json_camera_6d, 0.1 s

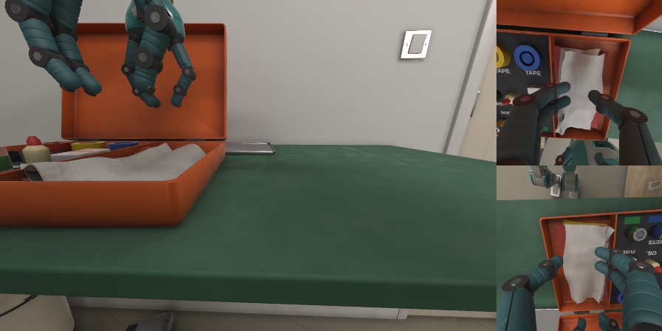R -135 -88 162, -2 97 24, -100 -2 0, 45, tips 0 -32 145, 12 30 147, -12 30 147. L -154 -123 302, -1 97 24, 100 0 2, 25, tips 0 22 145, 12 -20 147, -12 -20 147. Base. Head 12 14. Camera 982, 0 -97 -25
{"right": {"position": [-0.135, -0.088, 0.162], "rotation": [-0.005, 0.236, -0.972, -1.000, -0.019, 0.001], "gripper": 0.045, "thumb": [0.000, -0.032, 0.145], "index": [0.012, 0.030, 0.147], "middle": [-0.012, 0.030, 0.147]}, "left": {"position": [-0.154, -0.123, 0.302], "rotation": [-0.022, -0.244, 0.969, 1.000, 0.003, 0.024], "gripper": 0.025, "thumb": [0.000, 0.022, 0.145], "index": [0.012, -0.020, 0.147], "middle": [-0.012, -0.020, 0.147]}, "base": [0.000, 0.000, 0.000], "head": [0.202, 0.248]}

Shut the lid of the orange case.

{"right": {"position": [-0.124, -0.096, 0.168], "rotation": [-0.065, 0.192, -0.979, -0.996, -0.075, 0.051], "gripper": 0.050, "thumb": [0.000, -0.034, 0.145], "index": [0.012, 0.033, 0.147], "middle": [-0.012, 0.033, 0.147]}, "left": {"position": [-0.165, -0.126, 0.301], "rotation": [-0.032, -0.244, 0.969, 0.999, 0.001, 0.033], "gripper": 0.025, "thumb": [0.000, 0.021, 0.145], "index": [0.012, -0.020, 0.147], "middle": [-0.012, -0.021, 0.147]}, "base": [0.000, 0.000, 0.000], "head": [0.202, 0.248]}
